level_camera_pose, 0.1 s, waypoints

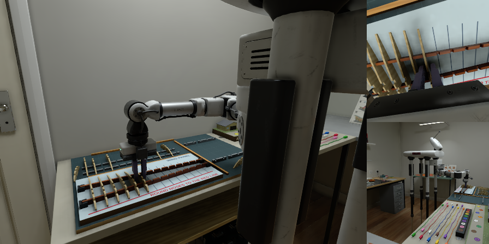R -149 335 608, 0 100 0, 87 0 50, 16. Base. Camera 388, 0 24 97, 100 0 0
R463584402500600500587500550016 B500500500

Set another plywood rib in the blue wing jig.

R462579403500600500587500549016
